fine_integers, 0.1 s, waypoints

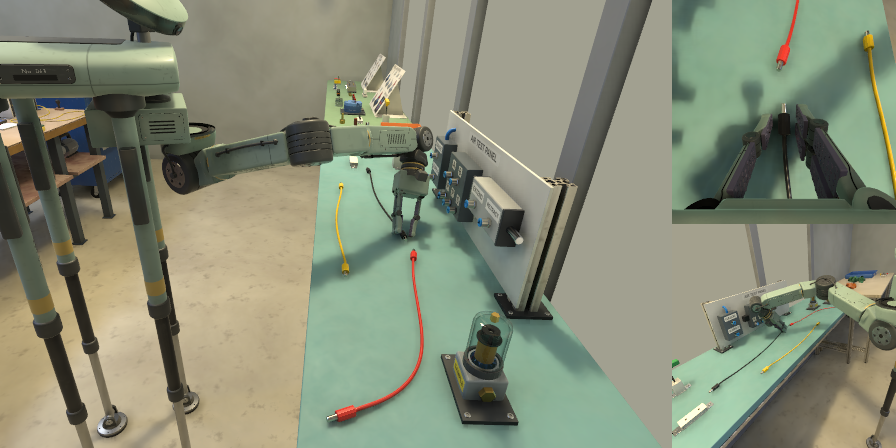R 724 -257 24, -33 -50 -80, -94 28 20, 30. Base. Camera 189 -1082 503, 34 83 -44, 93 -36 5
72434,-25680,2443,15654,-19753,2681,2964,0,0,0

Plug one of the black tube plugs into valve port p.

72431,-25660,2349,15682,-19743,2638,0,21,26,0
